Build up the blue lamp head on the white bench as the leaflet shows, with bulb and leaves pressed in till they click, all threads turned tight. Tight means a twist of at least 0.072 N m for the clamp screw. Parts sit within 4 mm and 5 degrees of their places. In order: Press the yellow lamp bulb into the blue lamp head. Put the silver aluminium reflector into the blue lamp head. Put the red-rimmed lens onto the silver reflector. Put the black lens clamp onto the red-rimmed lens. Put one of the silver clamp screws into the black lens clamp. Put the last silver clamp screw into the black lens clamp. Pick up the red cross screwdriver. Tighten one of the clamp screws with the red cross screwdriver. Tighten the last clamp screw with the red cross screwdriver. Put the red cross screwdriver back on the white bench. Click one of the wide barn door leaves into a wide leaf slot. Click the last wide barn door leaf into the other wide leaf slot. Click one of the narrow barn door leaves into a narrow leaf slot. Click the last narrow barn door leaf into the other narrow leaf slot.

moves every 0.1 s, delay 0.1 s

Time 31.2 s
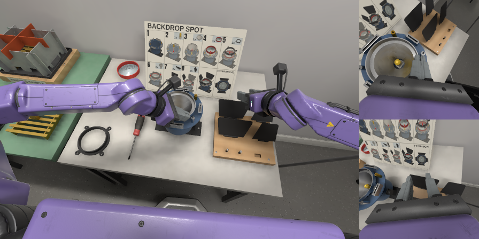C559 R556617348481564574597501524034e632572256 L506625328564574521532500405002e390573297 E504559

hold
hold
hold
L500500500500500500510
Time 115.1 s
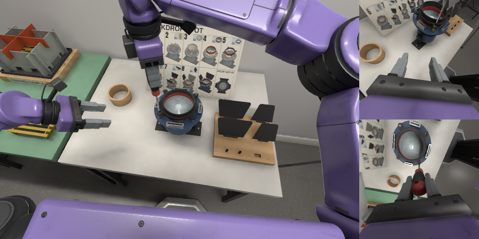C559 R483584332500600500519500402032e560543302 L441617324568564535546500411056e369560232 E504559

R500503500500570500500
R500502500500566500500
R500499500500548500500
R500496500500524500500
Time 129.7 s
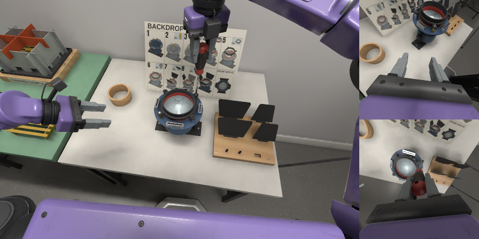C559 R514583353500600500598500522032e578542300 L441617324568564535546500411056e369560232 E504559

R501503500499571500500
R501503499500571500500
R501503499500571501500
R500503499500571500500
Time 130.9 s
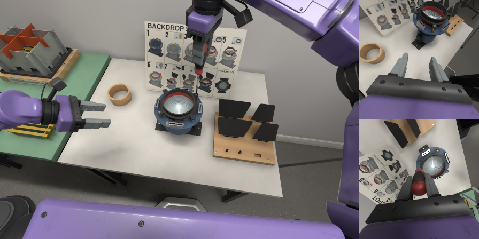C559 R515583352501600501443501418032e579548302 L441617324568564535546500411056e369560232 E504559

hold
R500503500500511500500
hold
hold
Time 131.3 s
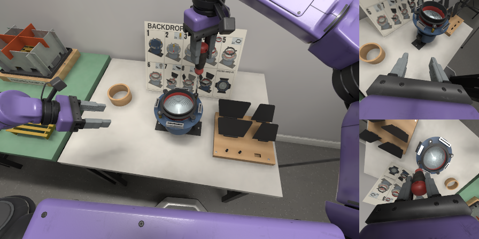C559 R515583352500600501414501449032e579550303 L441617324568564535546500411056e369560232 E504559

hold
R500499501
R501496501500496500500
R501495501500478500500
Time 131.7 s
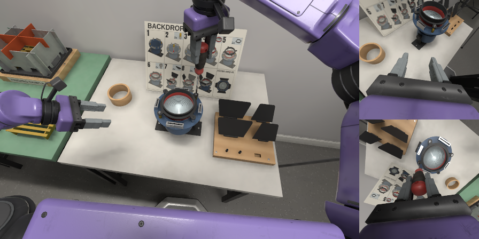C559 R515583352500600500413500450032e579550303 L441617324568564535546500411056e369560232 E504559

R501495500500457500500
R500497500500440500500
R500499500500434500500
R500499500500432500500
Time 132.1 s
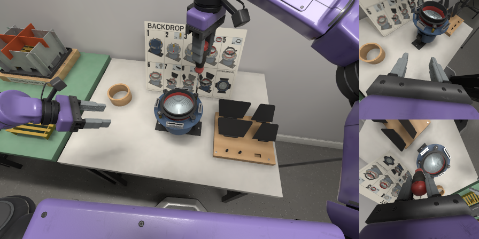C559 R515582352500600500446500416032e579547302 L441617324568564535546500411056e369560232 E504559

R501500501500432500500
R501500500500431500500
R500500500500431500500
R500499500500431500500
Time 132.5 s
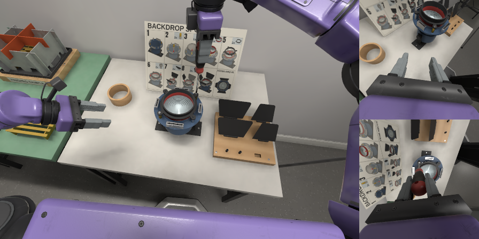C559 R515582352500600500520500402032e579545301 L441617324568564535546500411056e369560231 E504559

R499499500500432500500
R500499500500432500500
R499500500500431500500
R500500500500431500500
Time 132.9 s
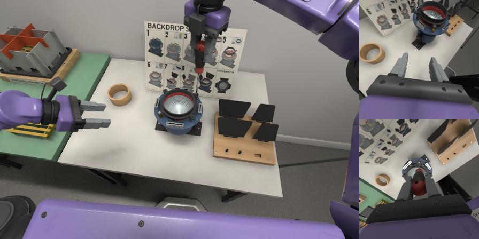C559 R515582352500600500583500445032e578542300 L441617324568564535546500411056e369560231 E504559

R500499500500431501500
R500499500500431501500
R500500500500431500500
R499500500500431500500
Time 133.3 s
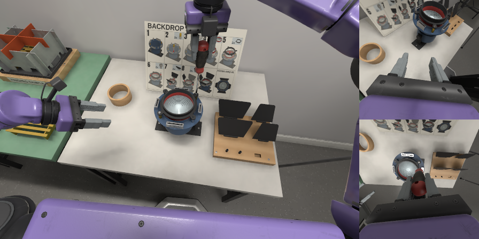C559 R515582352500600500598500520032e578541299 L441617324568564535546500411056e369560231 E504559

R499500499500431500500
R499500499500431500500
R500500499500431500500
R500499499500431500500
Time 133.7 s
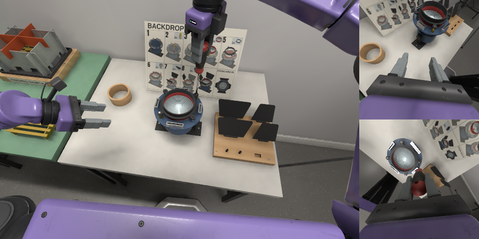C559 R514582352500600500555500584032e577539298 L441617324568564535546500411056e369560231 E504559

R501500500500431500500
R500500499500431500500
R501501500500435500500
R500503499500453500500
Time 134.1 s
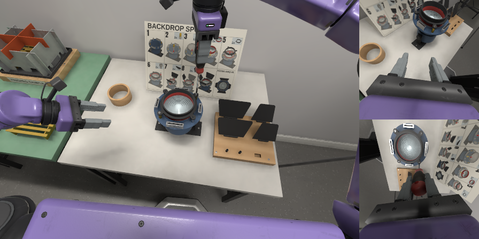C559 R514582352500600500479500598032e577538298 L441617324568564535546500411056e369560231 E504559

R501506500
hold
hold
hold
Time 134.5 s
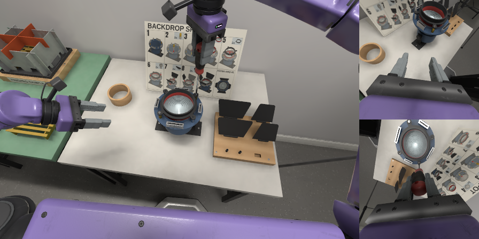C559 R514583352500600500450500587032e578538298 L441617324568564535546500411056e369560232 E504559

hold
R500503500499522500500
R500503500499544500500
R500503500499562500500
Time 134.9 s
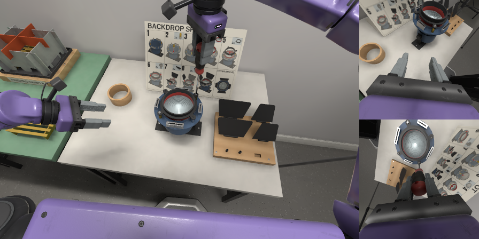C559 R514583352500600500459500591032e578538298 L441617324568564535546500411056e369560232 E504559

R500503500499567500500e501507504
R500503500499569500500
R500503501499570500500
R501503501499570500500
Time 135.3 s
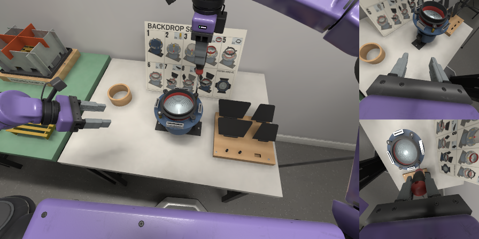C559 R514583352500600500532500595032e578539298 L441617324568564535546500411056e369560232 E504559

R501503500500570500500
R501503500500570500500
R501503500500570500500
R501503500499570500500
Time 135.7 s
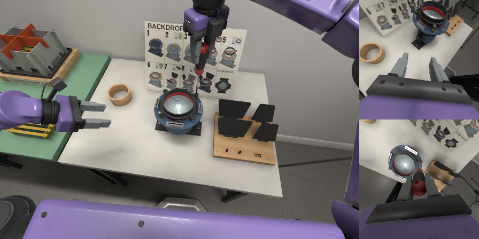C559 R515583353500600500589500545032e578541299 L441617324568564535546500411056e369560232 E504559

R501503500499570500500
R501503500499570500500
R501503500499570500500
R501503500499570500500
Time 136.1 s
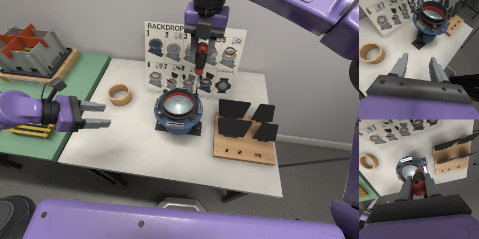C559 R515583353500600500595500468032e579542300 L441617324568564535546500411056e369560232 E504559

R500503500499570500500e502510504
R500503500500571500500
R500503500500571500500
R500503500500570500500
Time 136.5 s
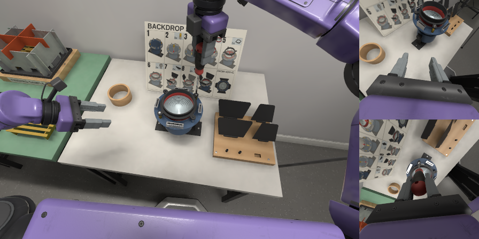C559 R515584352500600500545500410032e579544301 L441617324568564535546500411056e369560232 E504559

R501503500500570500500
R501503500500570500500
R500503500500570500500
R500503500500570500500
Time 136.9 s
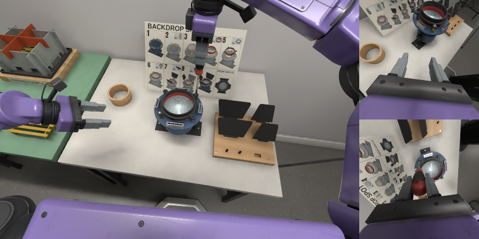C559 R515584352500600501468501405032e579547302 L441617324568564535546500411056e369560232 E504559

R500502500500567500500
R501499500500549500500
R501496501500524501500
R501495501500489500500
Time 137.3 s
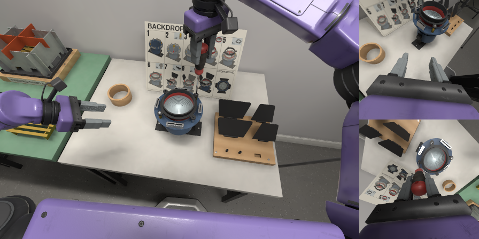C559 R515584352500600500416501446032e579549302 L441617324568564535546500411056e369560232 E504559

R501495500500460500500
R500497499500441500500
R500499500500434500500
R500499501500432500500
